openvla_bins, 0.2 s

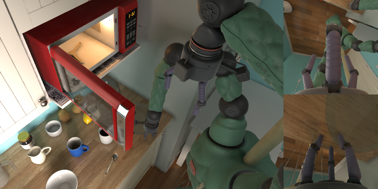R 42 242 1329, -9 58 81, -38 -77 51, 47. L 119 1 558, -6 64 76, -14 -76 63, 102. Camera 1190, 6 -64 -77

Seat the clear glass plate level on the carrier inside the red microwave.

134 141 118 130 127 127 115 128 128 128 128 128 128 255
